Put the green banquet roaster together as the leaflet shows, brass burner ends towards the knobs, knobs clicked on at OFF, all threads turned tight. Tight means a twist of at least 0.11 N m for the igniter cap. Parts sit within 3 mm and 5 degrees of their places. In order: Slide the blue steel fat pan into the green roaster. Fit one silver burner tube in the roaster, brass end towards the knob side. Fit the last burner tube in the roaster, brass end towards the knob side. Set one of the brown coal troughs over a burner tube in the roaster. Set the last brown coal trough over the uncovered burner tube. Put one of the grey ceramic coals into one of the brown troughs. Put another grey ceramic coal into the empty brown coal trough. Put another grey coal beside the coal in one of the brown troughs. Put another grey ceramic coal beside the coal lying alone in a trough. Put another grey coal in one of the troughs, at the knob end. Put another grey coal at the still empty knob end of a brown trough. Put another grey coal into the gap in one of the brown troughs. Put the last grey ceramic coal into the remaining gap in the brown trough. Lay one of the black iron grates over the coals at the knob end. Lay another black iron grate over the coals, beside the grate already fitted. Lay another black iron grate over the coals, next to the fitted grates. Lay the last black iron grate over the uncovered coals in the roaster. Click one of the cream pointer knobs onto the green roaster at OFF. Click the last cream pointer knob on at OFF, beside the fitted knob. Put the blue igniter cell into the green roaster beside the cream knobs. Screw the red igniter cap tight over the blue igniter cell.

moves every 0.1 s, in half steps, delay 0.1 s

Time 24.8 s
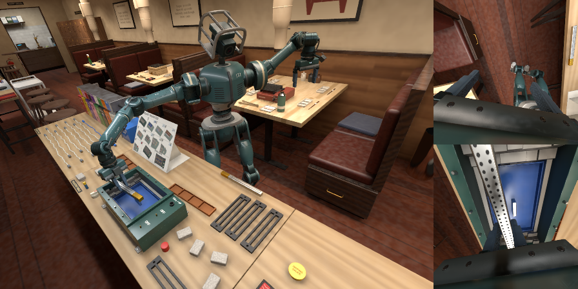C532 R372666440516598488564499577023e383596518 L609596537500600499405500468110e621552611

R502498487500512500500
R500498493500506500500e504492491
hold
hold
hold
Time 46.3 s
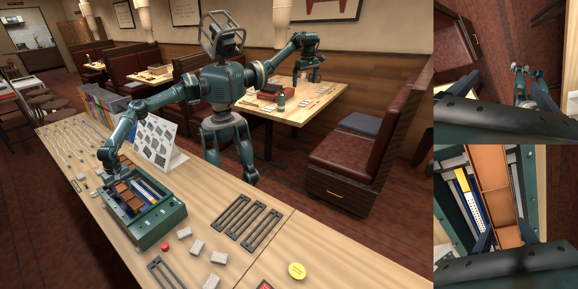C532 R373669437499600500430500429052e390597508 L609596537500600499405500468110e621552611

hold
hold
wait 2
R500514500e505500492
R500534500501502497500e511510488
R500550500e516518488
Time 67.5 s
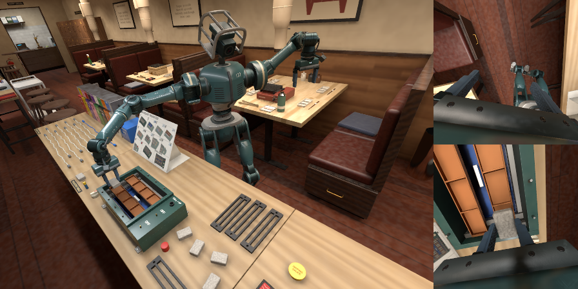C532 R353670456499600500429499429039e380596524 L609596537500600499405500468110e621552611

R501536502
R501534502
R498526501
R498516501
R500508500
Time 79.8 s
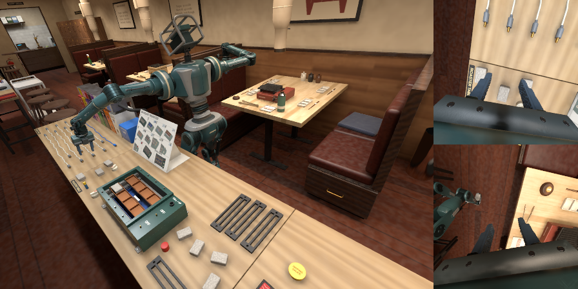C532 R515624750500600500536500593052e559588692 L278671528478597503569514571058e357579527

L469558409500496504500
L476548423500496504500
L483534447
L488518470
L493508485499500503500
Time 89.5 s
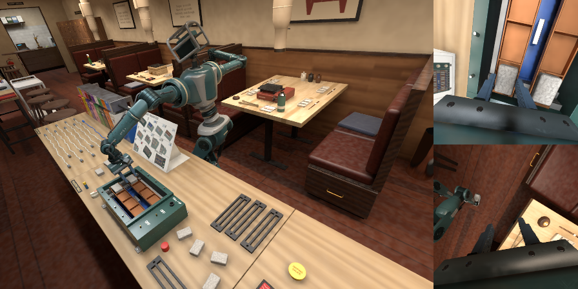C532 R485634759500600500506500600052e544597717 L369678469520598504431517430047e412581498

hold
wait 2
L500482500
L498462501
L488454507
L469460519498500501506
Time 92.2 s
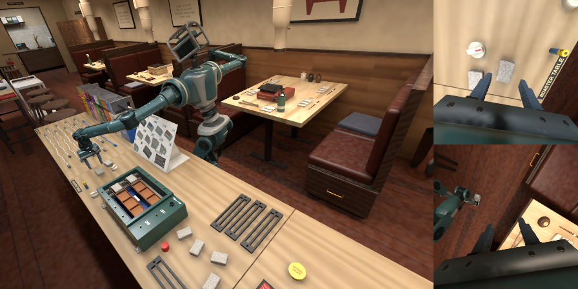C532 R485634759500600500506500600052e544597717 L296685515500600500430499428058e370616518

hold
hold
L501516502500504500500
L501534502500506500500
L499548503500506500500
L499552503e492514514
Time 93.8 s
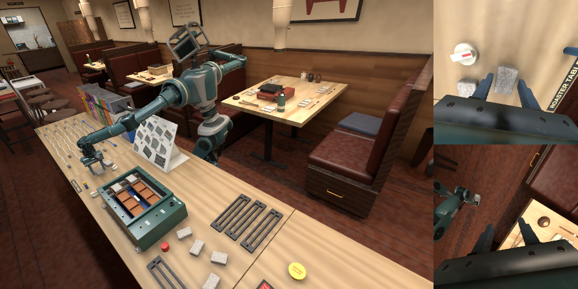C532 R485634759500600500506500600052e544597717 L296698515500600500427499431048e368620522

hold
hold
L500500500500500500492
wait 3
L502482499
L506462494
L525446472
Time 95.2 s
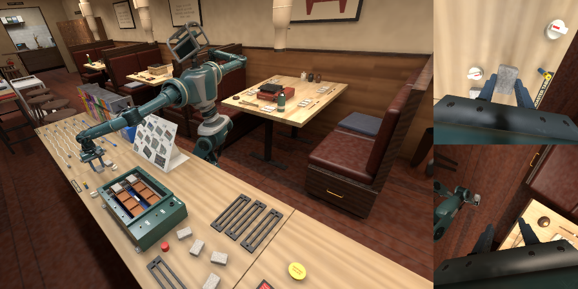C532 R485634759500600500506500600052e544597717 L309682501499600499428498431039e382604507

L583452413
L583452413501498497500
L583458413e560452486
L584464412
L587476408500498500500
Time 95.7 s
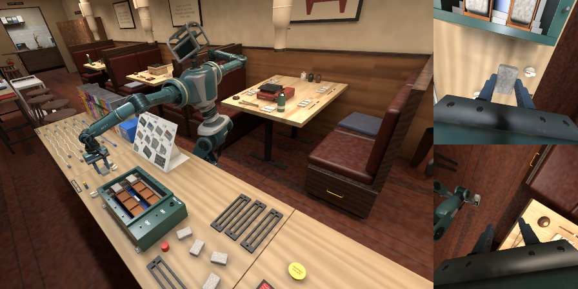C532 R485634759500600500506500600052e544597717 L332669478500600499429499430039e398586500

L588488407
L588500407
L585508409
L576514417
L565516431500498500500
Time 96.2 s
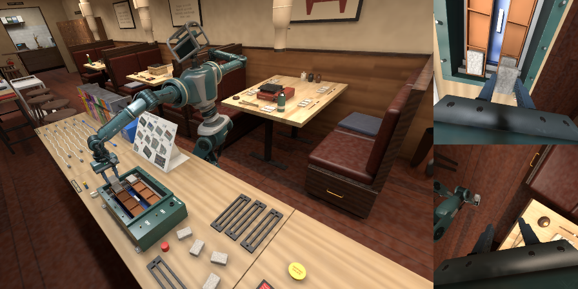C532 R485634759500600500506500600052e544597717 L356666453500600499429499429039e410583498

L546512453
L525506472
L512504485
L506502494
L502500496
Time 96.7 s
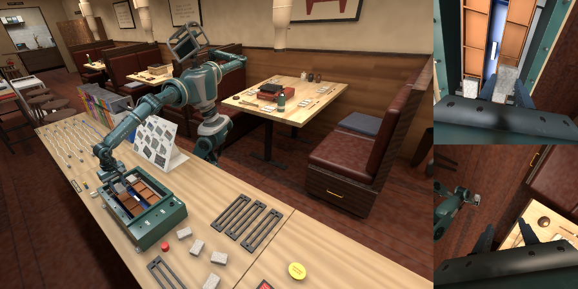C532 R485634759500600500506500600052e544597717 L367669442500600499430499429039e412588496

hold
hold
hold
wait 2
L501514502
L501528502
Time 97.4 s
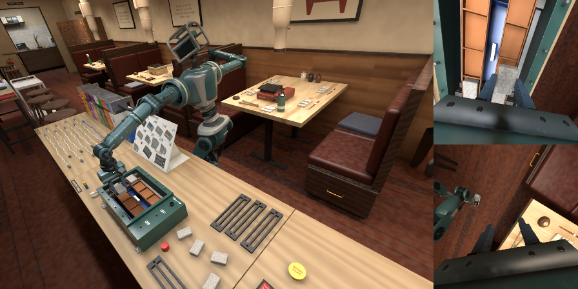C532 R485634759500600500506500600052e544597717 L367669441500600499430499429039e412588496

L499536503
L500536500
L498528501
L500516500
L502508499
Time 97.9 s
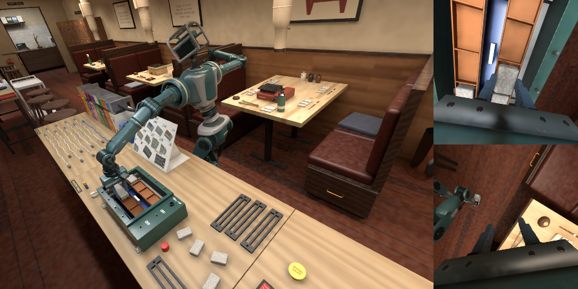C532 R485634759500600500506500600052e544597717 L367678442500600499430499429039e410592496

hold
hold
L498500501
hold
hold
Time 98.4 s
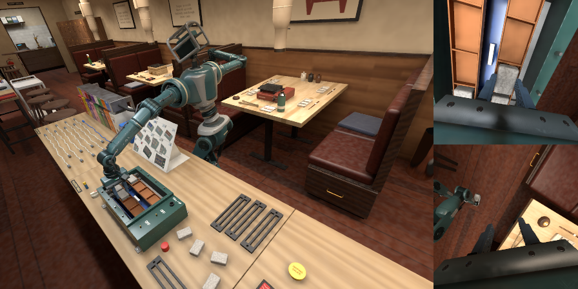C532 R485634759500600500506500600052e544597717 L367679442500600499430499429039e410593496

L500500500500500500513
hold
hold
hold
hold
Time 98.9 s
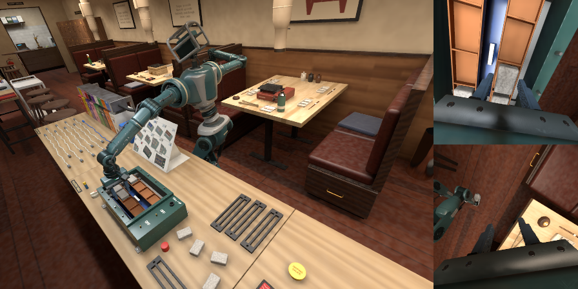C532 R485634759500600500506500600052e544597717 L367679442500600499430499429052e410593496

hold
L500482500
L500462500
L497450507500506500500
L488452519500518500506
L469466545500542500500
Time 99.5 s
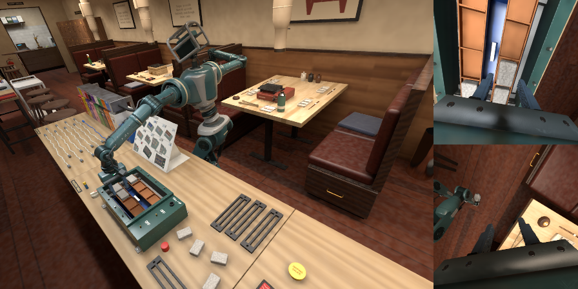C532 R485634759500600501506499600052e544597717 L367671443500600499427499431052e412589496

L452482570500564500500
L438496590500582500500
L432504599500590500500
L430506603500594500500
L431506602500594500500
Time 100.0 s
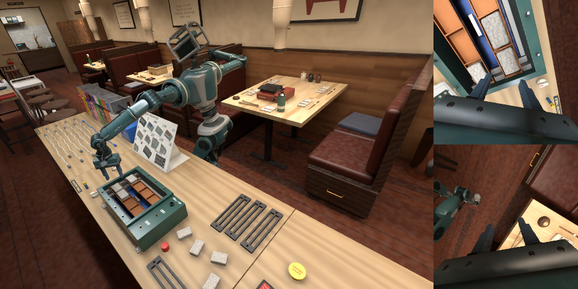C532 R485634759500600501506499600052e544597717 L352668464500600499400500493058e413583497

L431510602502594499500
L430514600503594501500
L430520600501592502500
L432526599501590502500
L432528599500592500500
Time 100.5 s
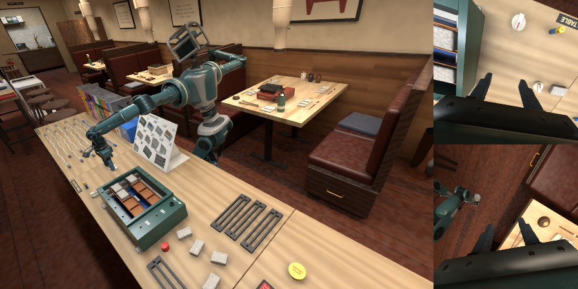C532 R485634759500600500506499600052e544597717 L333672491500600500431500572058e404588498

L432528599500592500500
L432528599500590500500
L432528599501590502500
L431528597501592502500
L434528595501590502500
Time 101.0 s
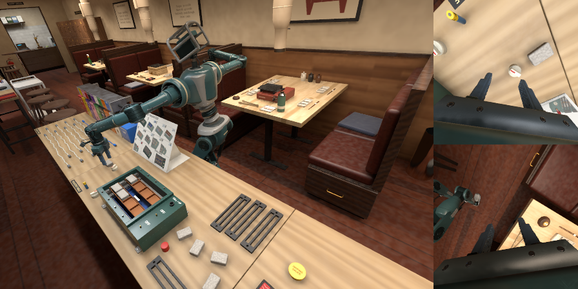C532 R485634759500600500506500600052e544597717 L314680518500600500509500600058e386600504

L441524584501578502500
L454520566498562501500
L470512542498540501500
L483506525501522502500
L493504511501512502500
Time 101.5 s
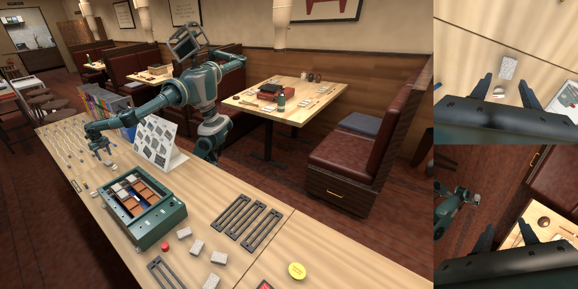C532 R485634759500600500506500600052e544597717 L301685536500600500562500579058e372612515

L496502505
L498502501500502500500
hold
L500500500
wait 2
L501516502
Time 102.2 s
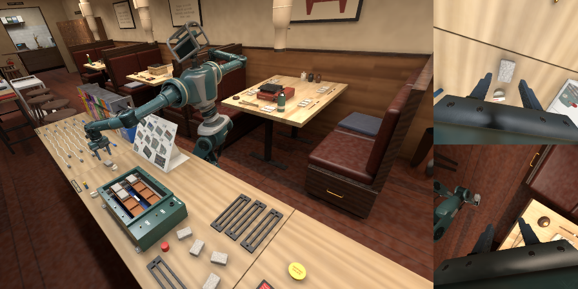C532 R485634759500600500506500600052e544597717 L301685537499600500565500576058e371613516

L499532503
L500546500
L499550498500498500500
L500540500
L498522501
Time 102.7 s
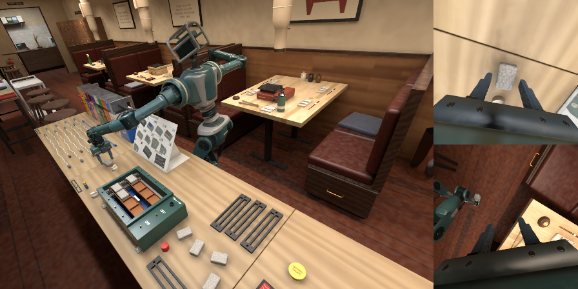C532 R485634759500600500506500600052e544597717 L301695537500600500565500576058e370616518

L500510500
L500506500
L500502500
hold
L500498500500500500473
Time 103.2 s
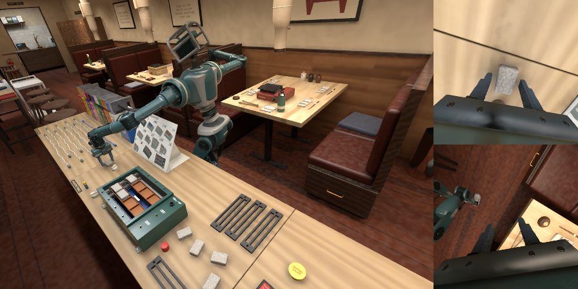C532 R485634759500600500506500600052e544597717 L300698537500600500565500576058e369617519

hold
L500500500
hold
hold
hold
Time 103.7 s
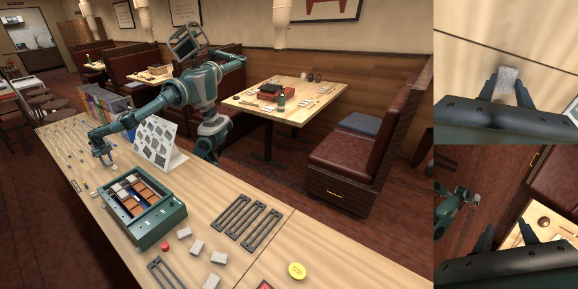C532 R485634759500600500506500600052e544597717 L300697537500600500565500576039e369617519

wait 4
L500482500e498486497
L502460496
L514442484
L530436469
L553442446500502500500
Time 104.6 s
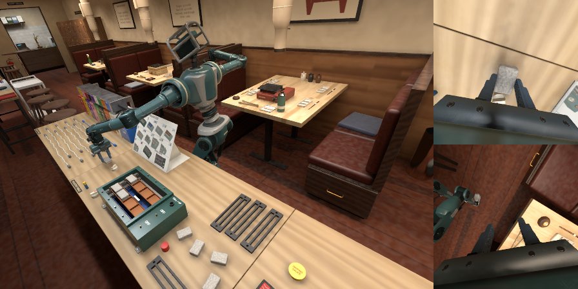C532 R485634759500600500506500600052e544597717 L303689535499600500565501576039e371613516

L574452426
L586460416500502500500
L588464414499504498500
L587466413
L589464412502502499500
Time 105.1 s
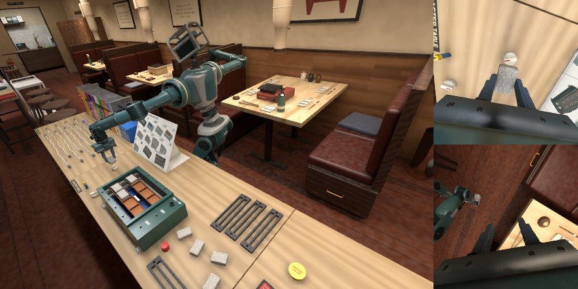C532 R485634759500600500506500600052e544597717 L323676515499600499567501575039e390597502

L589464412502502499500e591446479
L587464413500502500500
L587468413499502498500
L589472409499502498500
L589480409500504500500
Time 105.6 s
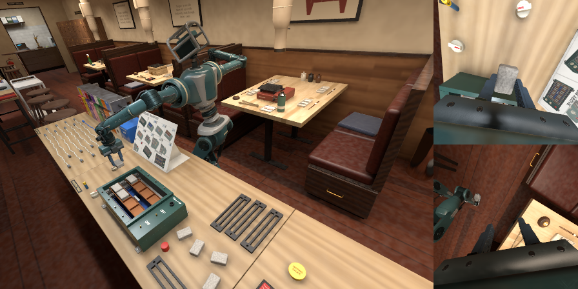C532 R485634759500600500506500600052e544597717 L348667491500600500568500574039e414582497

L591490408
L591500408499502498500
L588508410499502498500
L580514417
L570516431500502500500
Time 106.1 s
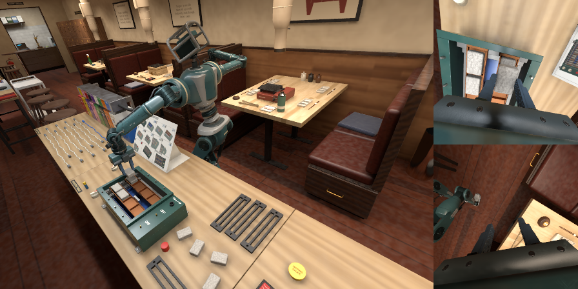C532 R485634759500600500506500600052e544597717 L372667467500600500569500572039e432580497

L548512452
L527506471
L513502487
L506500494
L502500496
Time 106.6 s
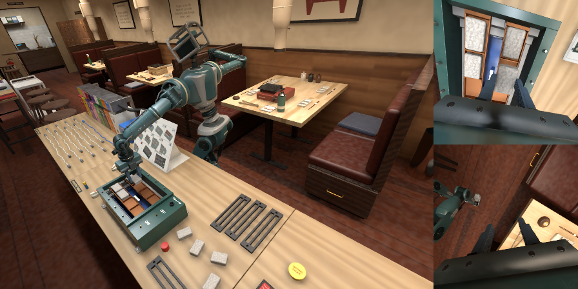C532 R485634759500600500506500600052e544597717 L382669457500600500570500571039e437583497

hold
hold
hold
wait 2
L501514502498500501500
L504528502
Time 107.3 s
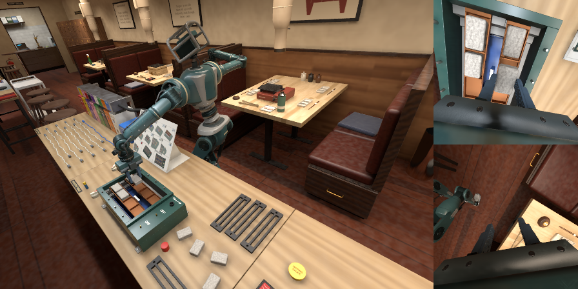C532 R485634759500600500506500600052e544597717 L382669457500600499570500571039e437583497

L504538502
L503538501
L500528500
L500516500
L500508500
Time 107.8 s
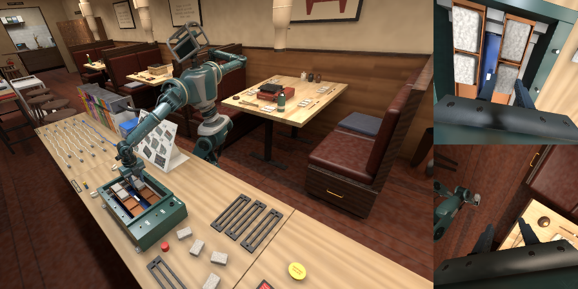C532 R485634759500600500506500600052e544597717 L383678457500600499570501571039e436587496

L500504500
L500502500
hold
hold
L500500500500500500513
hold
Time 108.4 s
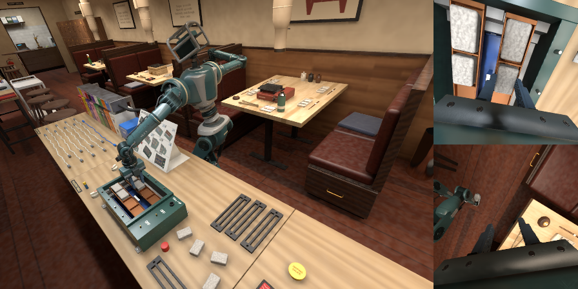C532 R485634759500600500506500600052e544597717 L383679457500600499570501571039e436587496

hold
hold
L500498500
hold
hold
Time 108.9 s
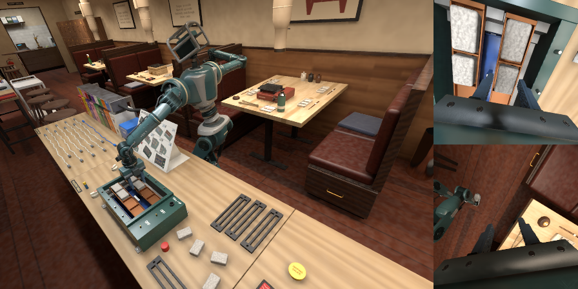C532 R485634759500600500506500600052e544597717 L383679457500600499570501571052e436587496

hold
L490494511500500500504
L477488524
L458490543499500498500
L444496554
L450504548
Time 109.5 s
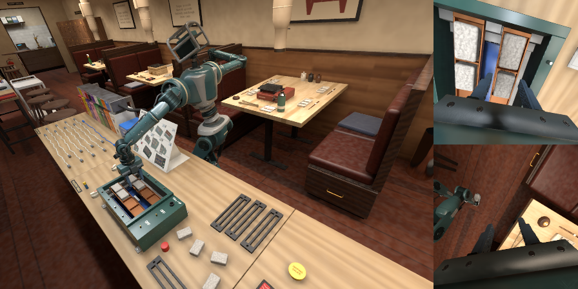C532 R485634759500600500506500600052e544597717 L378677462500600499570501571056e434585496

L468508532
L483508518
L491506508
hold
L498502501
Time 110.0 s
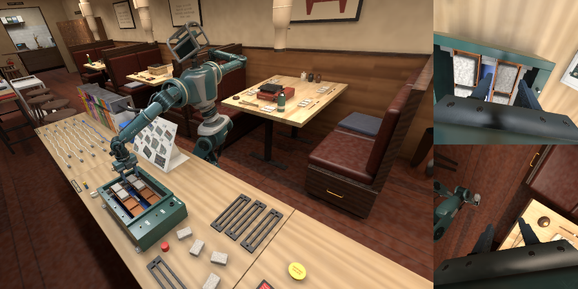C532 R485634759500600500506500600052e544597717 L369678470500600498570501571056e428585496

hold
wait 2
L500502500500500500475
hold
L500502500
hold
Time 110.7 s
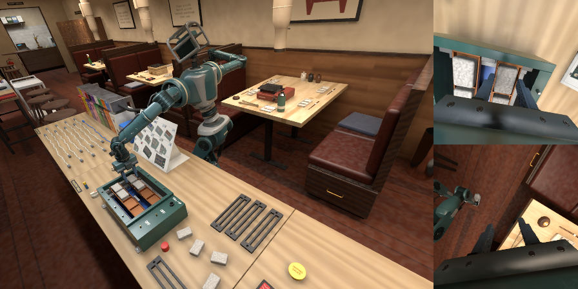C532 R485634759500600500506500600052e544597717 L369679470500600498570501571042e428585496

hold
L502500499
hold
L503500498
hold
hold
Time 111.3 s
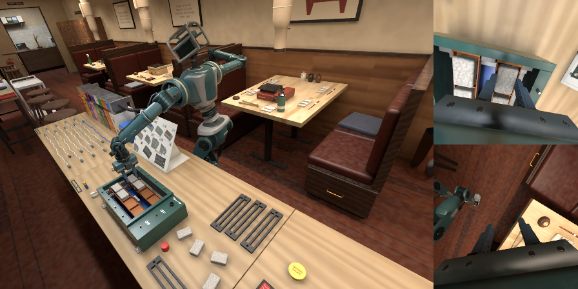C532 R485634759500600500506500600052e544597717 L369679470500600498570501571039e428585496

hold
L500502500
hold
hold
L500500500500500500513
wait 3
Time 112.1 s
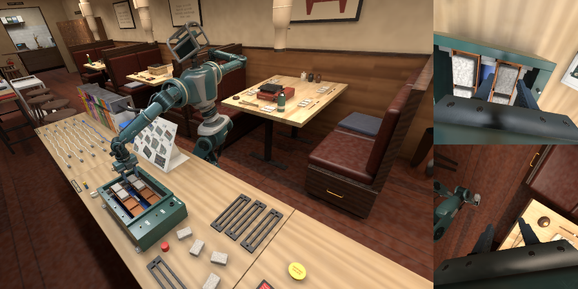C532 R485634759500600500506500600052e544597717 L370679470500600498570501571052e428585496

hold
hold
R487500510500510500506e492490510 L500480500
R472500522500524500500e478484525 L500460500
R450502541500542500500e459488547 L496448512
R429500556500558500500e435506569 L489446531
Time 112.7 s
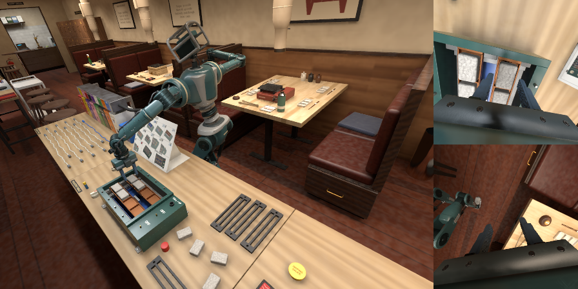C532 R481634762500600501518499598058e542595719 L370673470500600498570501572052e430583496

R415500567500570500500 L478450563
R410500570500574500500 L467458594
R410500570500576500500 L460466610
R410500570500576500500 L459470615
R418500565502570499500 L459474615
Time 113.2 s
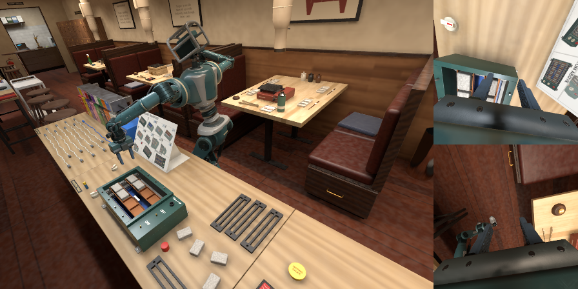C532 R458634780500600500574500567058e519600739 L361662492500600498570501572052e430576499

R427500557502562499500e406514535 L459474615
R448498542503544501500 L460474610
R468496527503528501500 L465476599
R485498514502514499500 L476484574
R493500507500506500500 L483490548
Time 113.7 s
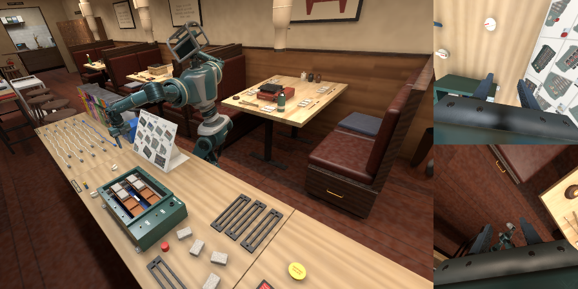C532 R443634792501600500596499529058e497604746 L351655520500600498570501572052e419574499

R498500504 L490494525
L496496512
L498498504
hold
hold
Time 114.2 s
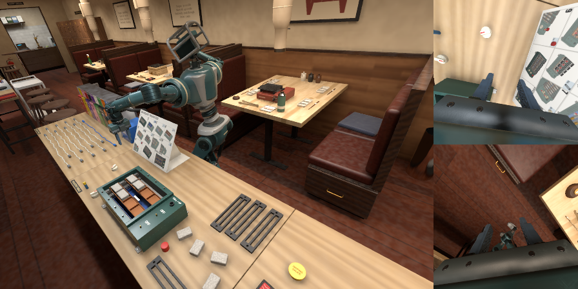C532 R443634792501600500596500528058e496604747 L349654526500600499570501572052e415575499

R500498500 L500500500
R500488500e502488499 L500490500e501496497
R500472500e502472499 L500474500e501480497
R500460500e502460499 L500460500500502500500e500462500
R500460500e502458499 L500458500e500458500
R500468500e503466501 L500466500e500466500
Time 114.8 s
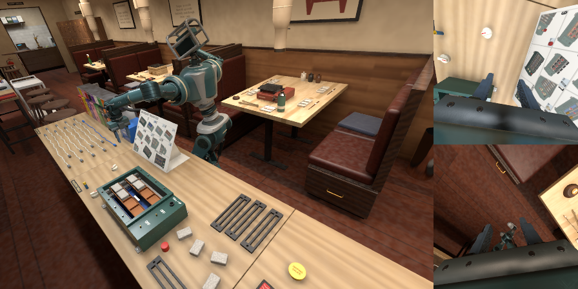C532 R442628792501600500596500528058e496599747 L349648526500600499570501571052e415571499

R500484500e502482499 L500484500e500480500
hold
hold
hold
R500498500
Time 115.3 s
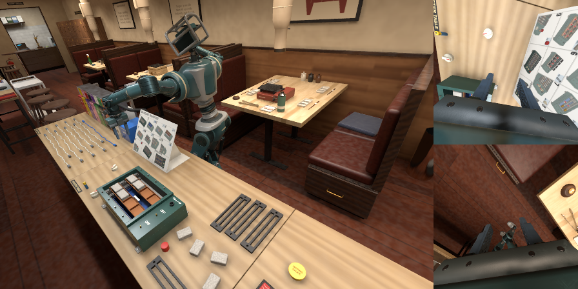C532 R443624792501600500596500528058e496594747 L349644526500600499570501571052e415567499

hold
B498500504
B494500513
B488500525
B483500536
B478499545
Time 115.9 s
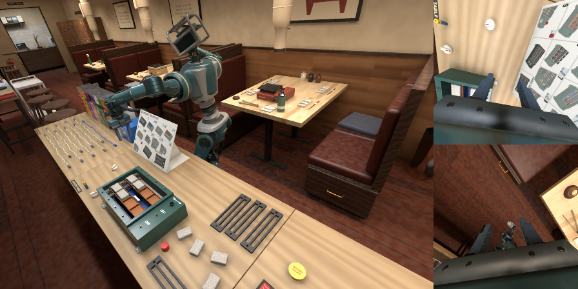C532 R436624789501600500594500533058e493594747 L356644518500600499567501575052e422567496

B474499554
B471499562
B468499569
B465498574
B463497577
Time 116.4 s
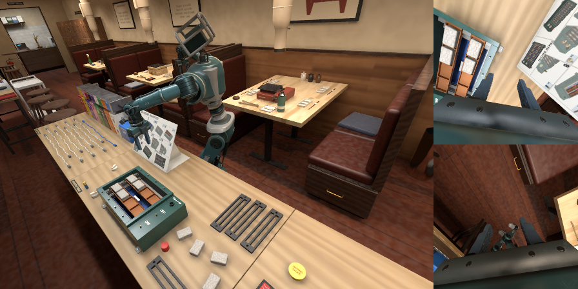C532 R412624772501600500585499553058e477594744 L394644490500600499548501588052e460567483

R503500501501502502500 B463497579
B463498579
B463498578
B465498574
B467498569
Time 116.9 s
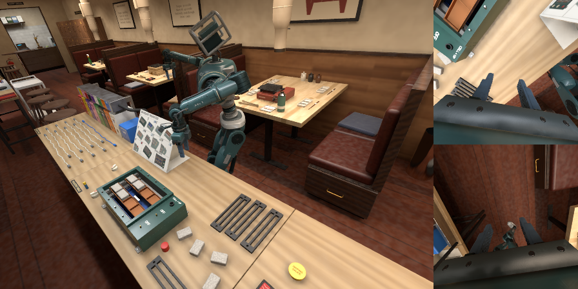C532 R387624742500600500566500575058e458594735 L452644468500600499521501598052e517567480

B470499563
B474499556
B478499548
B482499538
B487500527
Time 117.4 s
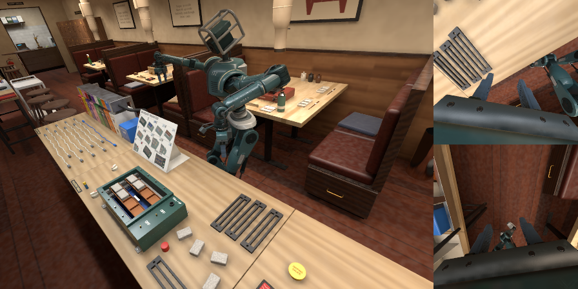C532 R375624717500600500548500587058e445594724 L497644462500600499499501600052e560567490

B493500516
B498501507
B500503507
B500507517
B500511529
